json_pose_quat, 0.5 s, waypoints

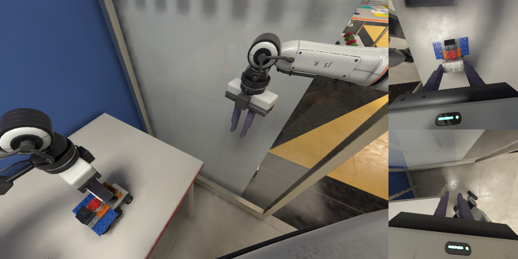R 449 -260 178, 0 1 -100, -87 -50 0, 28. L 383 204 118, 0 0 -100, 71 71 0, 63. Base. Head -15 47. Camera 147 -21 564, 66 -18 -73, -26 -97 0
{"right": {"position": [0.449, -0.260, 0.178], "rotation": [0.003, -0.865, 0.502, 0.002], "gripper": 0.028}, "left": {"position": [0.383, 0.204, 0.118], "rotation": [0.000, 0.382, 0.924, -0.002], "gripper": 0.063}, "base": [0.000, 0.000, 0.000], "head": [-0.262, 0.821]}

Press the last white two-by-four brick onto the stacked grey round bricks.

{"right": {"rotation": [-0.001, -0.867, 0.499, 0.002]}, "left": {"position": [0.383, 0.204, 0.104], "rotation": [-0.001, 0.385, 0.923, 0.000], "gripper": 0.053}, "head": [-0.260, 0.821]}
